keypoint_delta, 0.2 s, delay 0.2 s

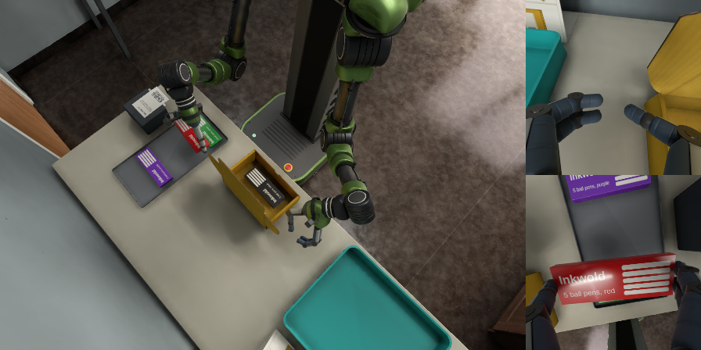R -233 1044 519, -12 99 -9, -58 0 81, 126, tips 0 -84 140, 12 83 141, -12 84 141. L 116 1041 158, -53 69 -49, -68 -1 73, 26, tips 0 22 130, 12 -21 130, -12 -22 130. Base. Camera 1943, 2 94 33, 100 -2 0

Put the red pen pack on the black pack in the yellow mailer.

R612491481512499506489499487t500524508i500481507m500478508 L500500500497500503503500497t500500500i500500500m500500501 B500500500
